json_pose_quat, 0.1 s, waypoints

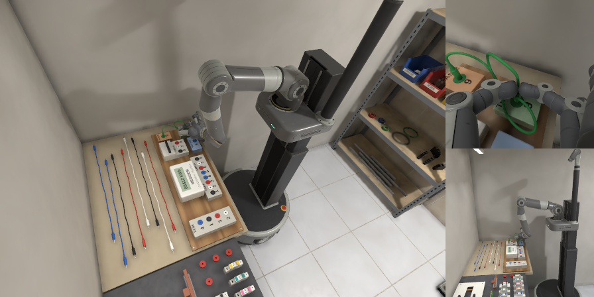R 457 -276 942, 32 -85 -42, -94 -35 0, 0, tips 0 -15 159, 30 109 169, 0 9 160, -30 107 170. Base. Camera 768 675 1952, -34 -55 -76, -91 41 11
{"arm": {"position": [0.457, -0.276, 0.942], "rotation": [0.306, 0.692, -0.481, 0.443], "gripper": 0.000, "thumb": [0.000, -0.015, 0.159], "index": [0.030, 0.109, 0.169], "middle": [0.000, 0.009, 0.160], "ring": [-0.030, 0.107, 0.170]}, "base": [0.000, 0.000, 0.000]}

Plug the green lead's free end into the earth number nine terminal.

{"arm": {"position": [0.457, -0.276, 0.933], "rotation": [0.305, 0.695, -0.482, 0.438], "gripper": 0.001, "thumb": [0.000, -0.010, 0.156], "index": [0.030, 0.099, 0.175], "middle": [0.000, 0.003, 0.157], "ring": [-0.030, 0.101, 0.174]}}
